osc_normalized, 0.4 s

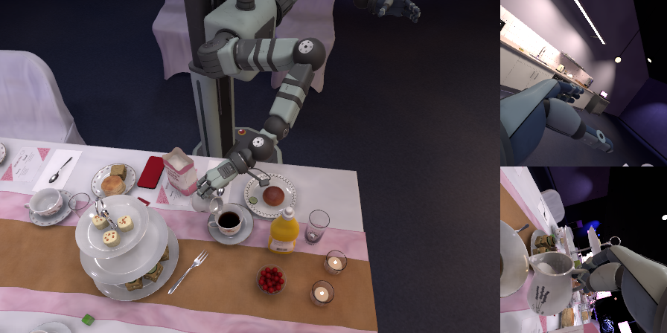R 258 -580 140, -52 -38 -76, -10 -86 50, 0, tips 14 47 100, 20 42 105, 6 43 104, -10 36 101. L 519 101 416, 27 -96 6, -94 -28 -18, 81, tips 13 10 103, 18 -89 104, 3 -89 105, -11 -90 102. Camera 586 -920 867, -29 53 -80, 87 49 1

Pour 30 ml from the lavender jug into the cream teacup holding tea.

[0.018, 0.002, 0.016, -0.008, 0.085, -0.001, 1.00, 0.000, -0.006, 0.003, 0.000, 0.000, 0.000, 0.000, 0.000, 0.000, 0.008, -0.024, -0.014, 0.000, 0.000, 0.000, 0.000, 0.000, 0.000, -1.00, 0.000, 0.000, 0.000, 0.000, 0.000, 0.000, 0.000, 0.000, 0.000, 0.000, 0.000, 0.000]
